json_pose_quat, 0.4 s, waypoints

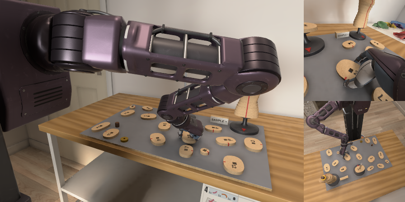R 423 -307 20, 42 22 -88, 46 -89 0, 36, tips 13 5 104, 12 71 105, 5 37 56, -8 33 51, -17 33 45. Base. Camera -207 -421 360, 87 37 -31, 39 -92 -1
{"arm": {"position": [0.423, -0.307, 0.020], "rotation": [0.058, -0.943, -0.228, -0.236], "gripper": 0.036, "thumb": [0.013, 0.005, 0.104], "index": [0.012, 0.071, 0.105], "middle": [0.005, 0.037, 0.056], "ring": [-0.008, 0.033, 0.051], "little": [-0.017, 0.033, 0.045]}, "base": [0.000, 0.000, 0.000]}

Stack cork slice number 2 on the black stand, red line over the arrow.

{"arm": {"position": [0.428, -0.306, 0.048], "rotation": [0.062, -0.939, -0.245, -0.234], "gripper": 0.021, "thumb": [0.014, 0.019, 0.104], "index": [0.013, 0.058, 0.105], "middle": [0.005, 0.037, 0.054], "ring": [-0.008, 0.034, 0.049], "little": [-0.018, 0.033, 0.044]}}
